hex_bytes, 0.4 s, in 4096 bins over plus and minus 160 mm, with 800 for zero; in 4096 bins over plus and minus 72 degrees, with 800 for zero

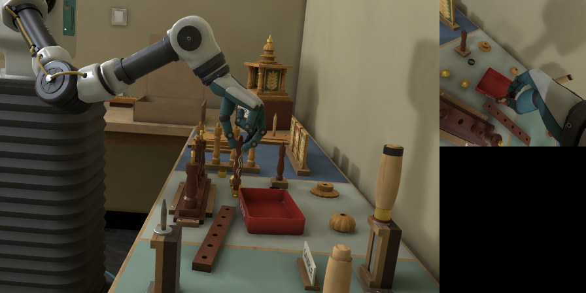R 51 180 799, -1 100 1, 100 1 2, 9, tips 15 36 123, 24 60 125, 6 59 124, -10 43 56, -22 42 51. Base. Camera 1117, 2 23 97, 100 -7 0

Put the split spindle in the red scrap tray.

632A7685F7FD8067C8FFF800800800800800800800800800800800800800800800800800800
